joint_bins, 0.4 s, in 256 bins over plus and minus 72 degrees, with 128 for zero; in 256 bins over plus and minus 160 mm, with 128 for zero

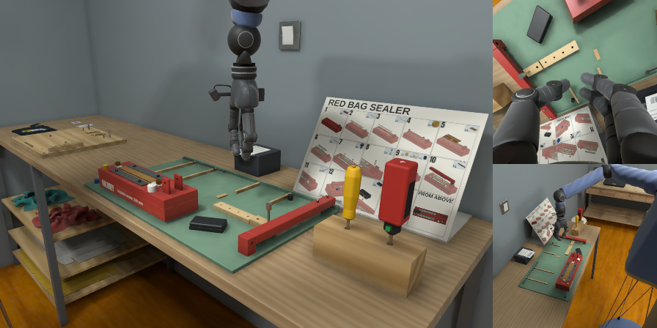R joints 85 35 -105 96 -72 -6 81, 762 -176 160, 0 1 -100, 34 94 1, 17, tips 0 -20 177, 15 19 178, -15 18 178. Torso joints 900. Camera 260 -917 406, 54 79 -30, 82 -57 0

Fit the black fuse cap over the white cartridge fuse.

123 124 136 101 125 131 176 29 128 128 128 128 128 128 128 128 128 131
